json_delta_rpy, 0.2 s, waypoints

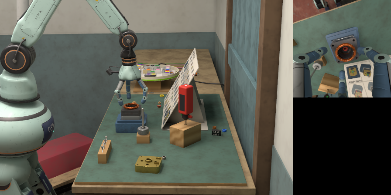R 422 48 139, 1 -1 -100, 71 70 0, 87, tips 0 -51 147, 45 26 146, -45 26 147. Base. Camera 614 -1718 693, -7 95 -29, 100 6 -2

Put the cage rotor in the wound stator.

{"arm": {"position": {"x": 14.0, "y": -33.3, "z": 10.0}, "rotation": {"roll": 0.0, "pitch": 0.0, "yaw": 1.5}, "grip": 0.50, "thumb": {"thumb_x": 0.0, "thumb_y": 3.5, "thumb_z": -0.1}, "index": {"index_x": -10.0, "index_y": -6.0, "index_z": -5.0}, "middle": {"middle_x": 10.0, "middle_y": -6.0, "middle_z": -5.0}}}
